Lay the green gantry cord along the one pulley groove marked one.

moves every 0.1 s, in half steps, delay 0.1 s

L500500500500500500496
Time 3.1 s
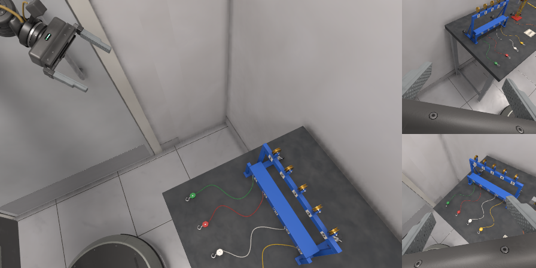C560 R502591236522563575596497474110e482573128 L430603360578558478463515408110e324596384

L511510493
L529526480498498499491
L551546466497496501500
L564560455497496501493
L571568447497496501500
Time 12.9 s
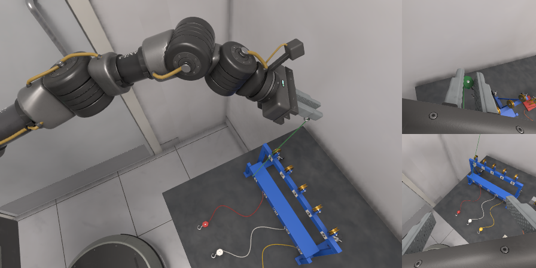C560 R502591236522563575596498474110e482573128 L555608324586551489491494401016e435585332

L529520515476486488500
L529524515474486488500
L527528515474484490500
L527534513472482489500
L525536514472482489500
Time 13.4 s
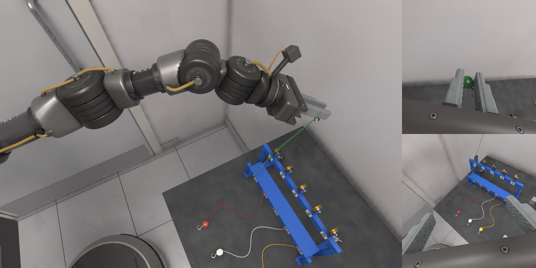C560 R502591236522563575596498474110e482573128 L562614328591541491502472404016e437594330

L521540513472484489500
L517540512472484489500
L513540511472484489500
L512540510471484491500
L510540509471486491500
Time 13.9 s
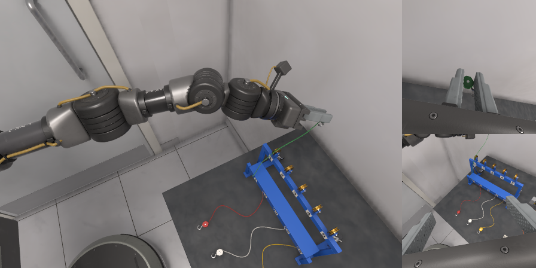C560 R502591236522563575596498474110e482573128 L567624331595530495512448415016e438605328

L506542508471486493500
L503544511469486492500
L498542512469488492500
L495542515468490494500
L492540518470494497500
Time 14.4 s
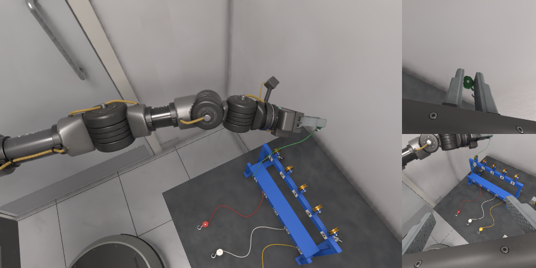C560 R502591236522563575596498474110e482573128 L568635334597524499517427434016e438617327

L490540518468496496500
L488540517467496498500
L487540515466498500500
L486538512468500501500
L483538507468502501500
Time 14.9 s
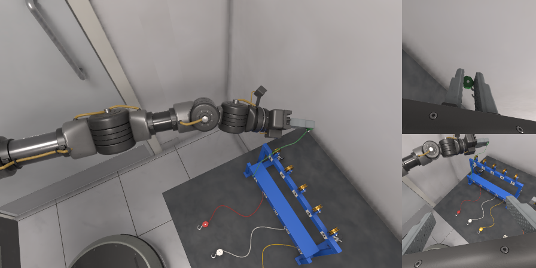C560 R502591236522563575596498474110e482573128 L565645338598522496518411459016e436624328

L482536505468502501500
L482534503468504502500
L481534500470504503500
L482534498470506501500
L480532496473506500500
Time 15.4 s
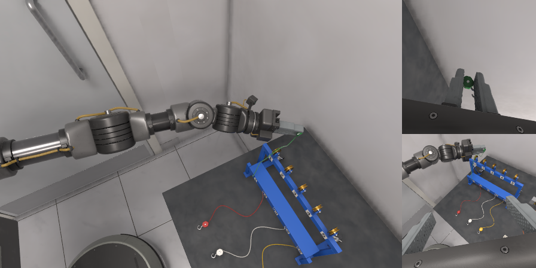C560 R502591236522562575596498474110e482573128 L561654339597521488519403484016e433629331

L483528493477506499500
L485522493482506498500
L488516492485506500500
L493510496492504500500
hold
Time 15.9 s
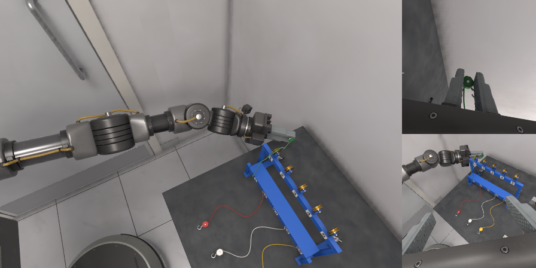C560 R502591236522563575596498474110e482573128 L557661338596517479518402501016e432633332

hold
hold
L498500499500500500540
L498500499500500500540
L500500500500500500540
L500498500500500500540
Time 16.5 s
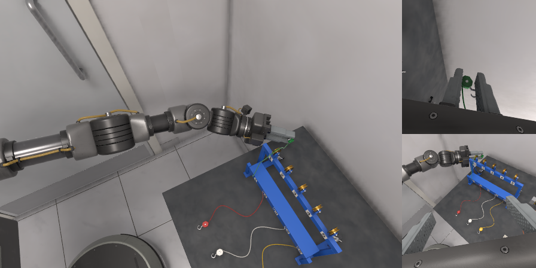C560 R502591236522562575596498474110e482573128 L557661337596517479518402501027e431633332

L500498500500500500540
L500500500500500500532
hold
hold
L495500503
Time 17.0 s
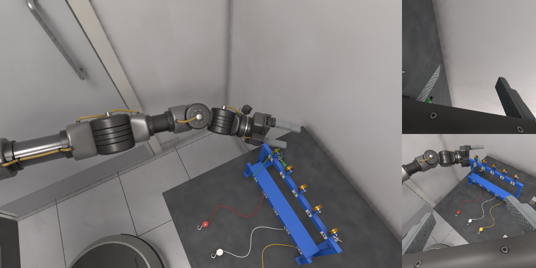C560 R502591236522563575596498474110e482573128 L557661337596517479518402501088e432632331

L479492512506500500500
L457484522516502501500
L436472530527506502500
L426466529530510503500
L428466522535510503500
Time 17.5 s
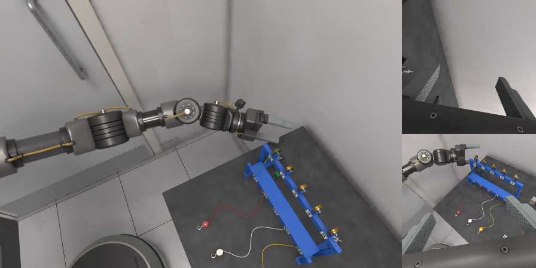C560 R502591236522563575596498474110e482573128 L549658341596520479519402490088e421642342

L433468513537510503500
L440470504535512503500
L445470502535514503500
L451470497535514503500
L454470494535514503500
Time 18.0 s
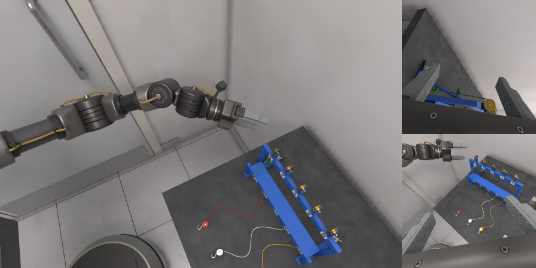C560 R502591236522562575596498474110e482573128 L533650344593529479519411459088e407643358

L457470489534514504500
L461468484534514504500
L464468480535516503500
L465470479533516502500
L468470475532516504500
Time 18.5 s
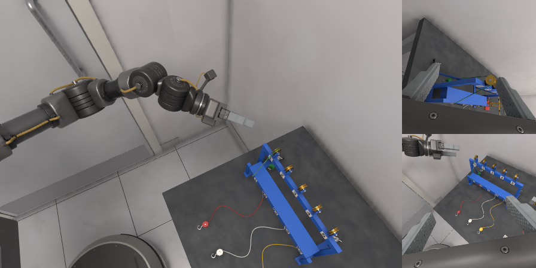C560 R502591236522562575596498474110e482573128 L522642341590538478514428432088e401635366

L471466472532518504500
L472468470532518504500
L474468471532518504500
L474470471532518504500
L477470472530518503500
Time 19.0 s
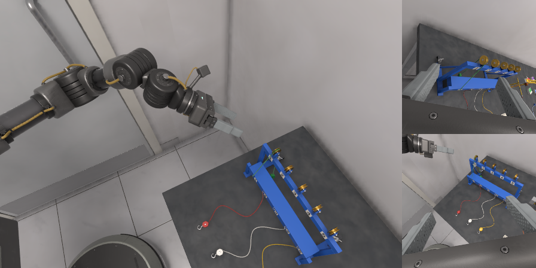C560 R502591236522562575596498474110e482573128 L514634334585547478504451413088e402625369

L482476476522514503500
L489482482516510503500
L495492490508506500500
hold
L500500500500500500500
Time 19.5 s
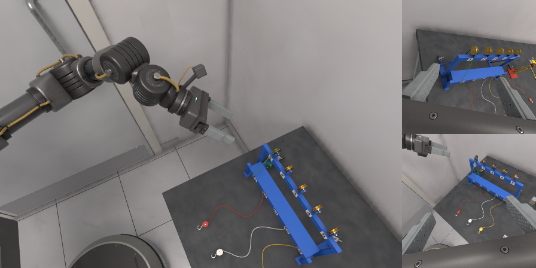C560 R502591236522562575596498474110e482573128 L510629329582553478495468405088e404618370

hold
hold
hold
hold
hold
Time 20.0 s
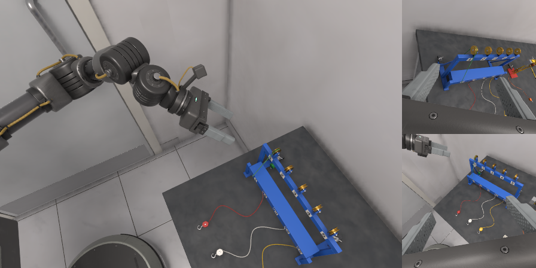C560 R502591236522562575596498474110e482573128 L510629329582553478495468405088e404618370

hold
hold
hold
hold
hold
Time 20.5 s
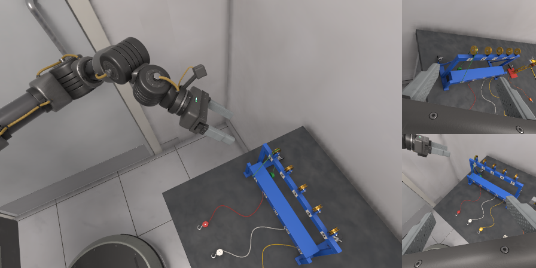C560 R502591236522562575596498474110e482573128 L510629329582553478495468405088e404618370

hold
hold
hold
hold
hold
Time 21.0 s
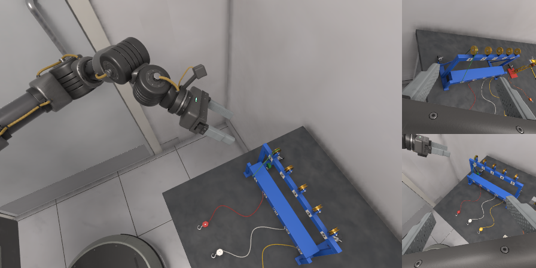C560 R502591236522563575596498474110e482573128 L510629329582553478495468405088e404618370

hold
hold
hold
hold
hold
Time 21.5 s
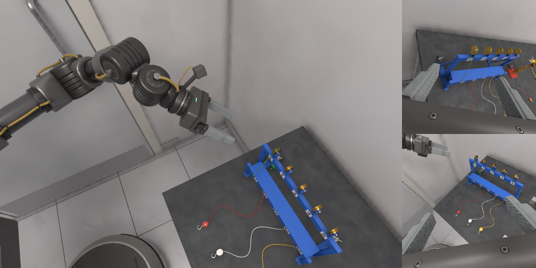C560 R502591236522563575596498474110e482573128 L510629329582553478495468405088e404618370

hold
hold
hold
hold
hold
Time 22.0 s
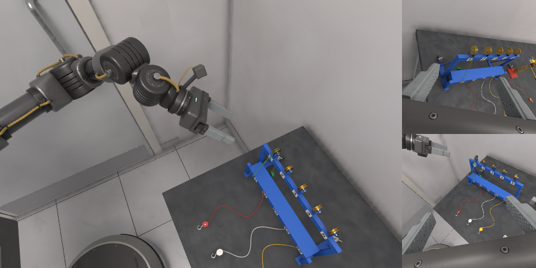C560 R502591236522563575596498474110e482573128 L510629329582553478495468405088e404618370

hold
hold
hold
hold
hold
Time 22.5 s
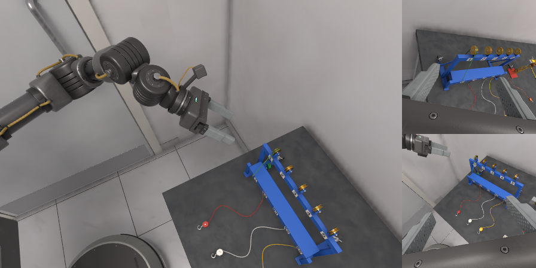C560 R502591236522563575596498474110e482573128 L510629329582553478495468405088e404618370

hold
hold
hold
hold
hold
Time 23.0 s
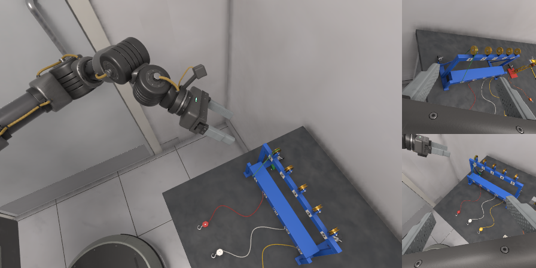C560 R502591236522563575596498474110e482573128 L510629329582553478495468405088e404618370

hold
hold
hold
hold
hold
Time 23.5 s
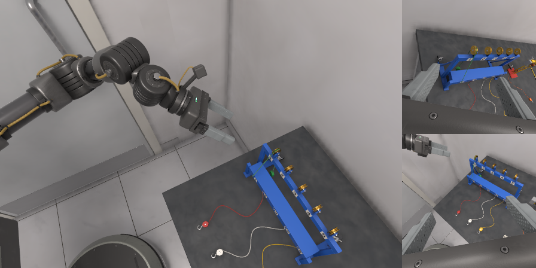C560 R502591236522563575596498474110e482573128 L510629329582553478495468405088e404618370

hold
hold
hold
hold
hold
